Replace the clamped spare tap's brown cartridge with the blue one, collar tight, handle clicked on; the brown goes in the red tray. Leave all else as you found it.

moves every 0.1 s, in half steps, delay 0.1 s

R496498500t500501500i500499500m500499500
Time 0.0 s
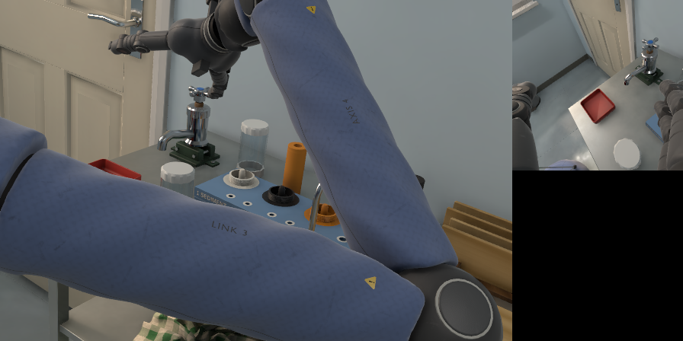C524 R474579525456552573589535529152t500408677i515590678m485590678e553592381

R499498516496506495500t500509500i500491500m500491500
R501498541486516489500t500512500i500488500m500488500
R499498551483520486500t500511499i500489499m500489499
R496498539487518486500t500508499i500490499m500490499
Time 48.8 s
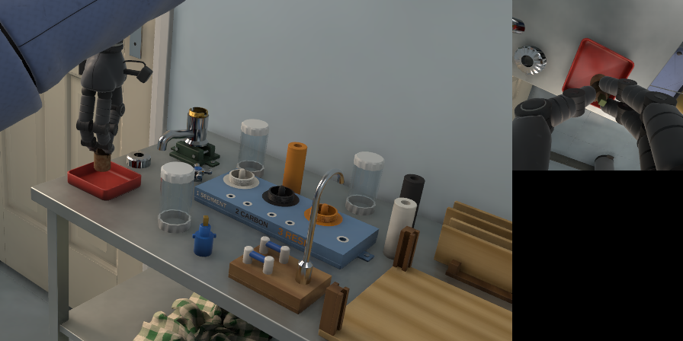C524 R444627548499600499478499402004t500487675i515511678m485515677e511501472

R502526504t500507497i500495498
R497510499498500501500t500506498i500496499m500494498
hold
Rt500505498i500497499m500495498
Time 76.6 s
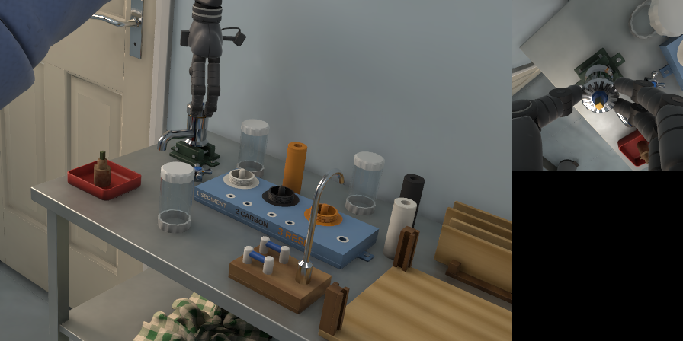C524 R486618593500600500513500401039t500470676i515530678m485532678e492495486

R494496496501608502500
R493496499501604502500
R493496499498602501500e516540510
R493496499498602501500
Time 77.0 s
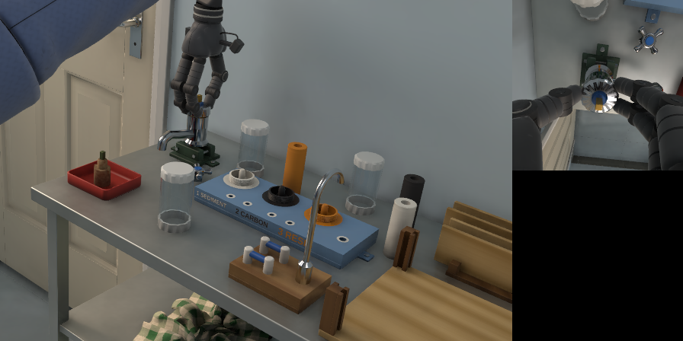C524 R486618593500600500438500422039t500470676i515530678m485532678e500504485

R494496501500604500500
R494496501500604500500
R494496501500602500500e510534508
R494496501500600500500
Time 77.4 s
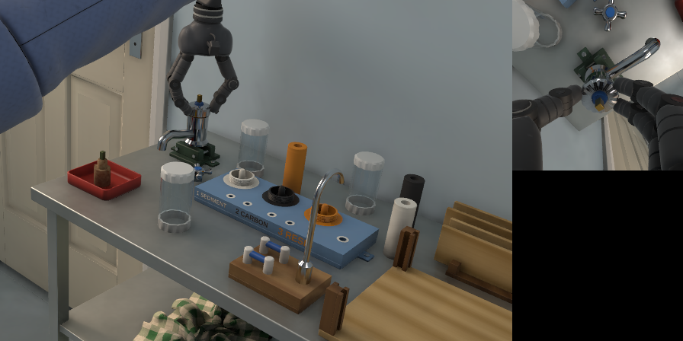C524 R486618592500600500401500488039t500470676i515530678m485532678e504511486

R495496503500598500500
R495496503500598500500
R496496502500600500500e508530507
R496496502500598500500
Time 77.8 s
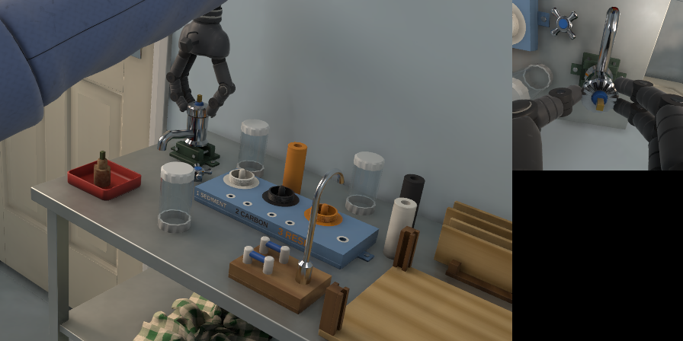C524 R485618592500600500418500558039t500470676i515530678m485532678e507518486

R496496502500598500500
R497496503500596500500e501520506
R498496501500596500500e498508505
R498496501501594497500e497504503
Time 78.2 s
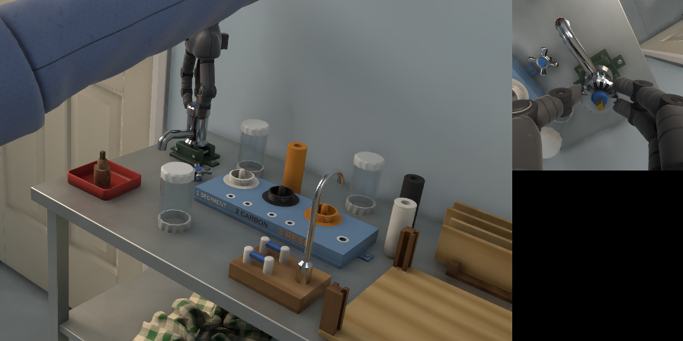C524 R485618592499600500478500598039t500470676i515530678m485531678e509522487

R500496500501594497500e497504503
R500496500500574500500
R500496500500536500500
R502496499500510500500
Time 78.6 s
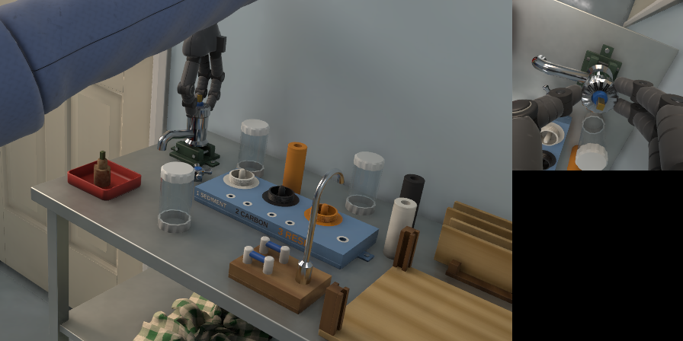C524 R484618592500600500541500591038t500470676i515530678m485532678e509523487

hold
hold
R502496499500498500500t500518494i500485496m500484496e493488503
R502496499500496500500t500499500i500499500m500499500e490482502
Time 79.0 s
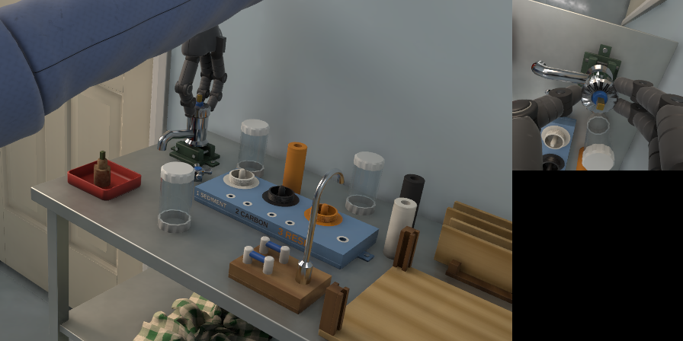C524 R484618592500600500545500589039t500470676i515530678m485532678e509523487

R501496497499494498500t500499500i500501500m500501500
R501496497499486498500t500498500i500502500m500503500
R500496500500454500500t500498500i500503500m500504500
R500496500500420500500t500495500i500505500m500505500e489482501
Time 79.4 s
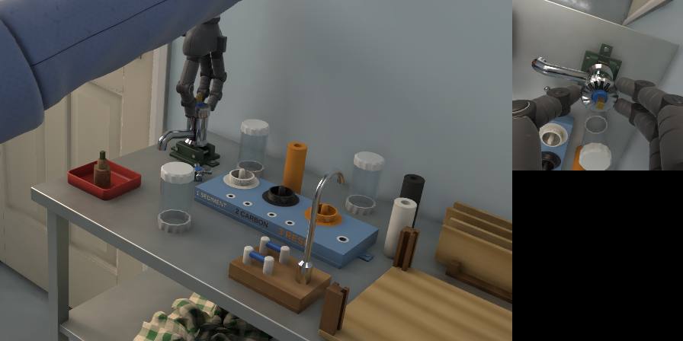C524 R485618592500600500539500592044t500467676i515533678m485534678e508520486

R499496498502404499500t500495500m500503500
R496496500502402499500
R498498501500402500500e482476504
R498498501500402500500
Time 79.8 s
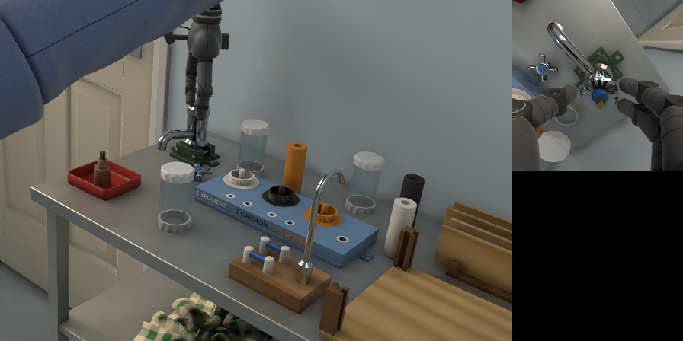C524 R485618592500600500474500597053t500462676i515537678m485537678e506515486

R498496501500400500500
R498496501500400500500e479474503
R498496501500398500500
R498496501502398499500
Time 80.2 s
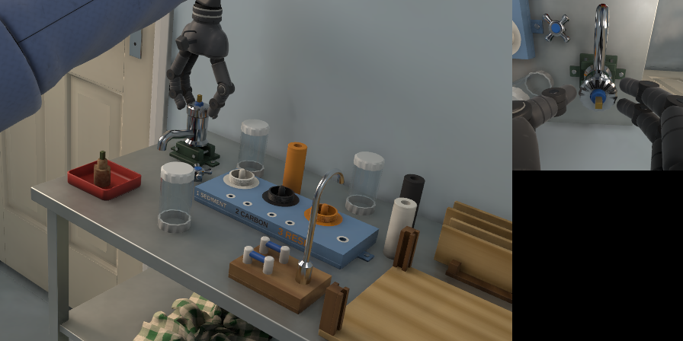C524 R485618592499600500415500553054t500461676i515537678m485537678e502508486

R498498501502398499500e476470505
R497496499500396500500
R496496500500398500500
R495498503502396499500e468470506
